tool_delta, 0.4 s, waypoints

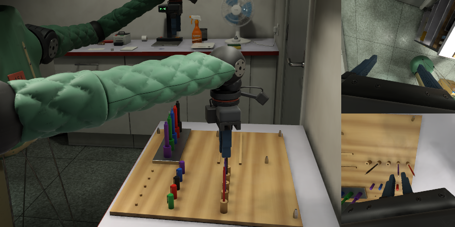R 116 399 842, 0 100 0, 8 0 -100, 18. L 18 235 1812, 0 100 0, -18 0 -98, 110. Base. Camera 555, -1 34 94, 100 4 0

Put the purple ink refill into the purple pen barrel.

R500500518500501500500 L500500500500500500500 B500500500
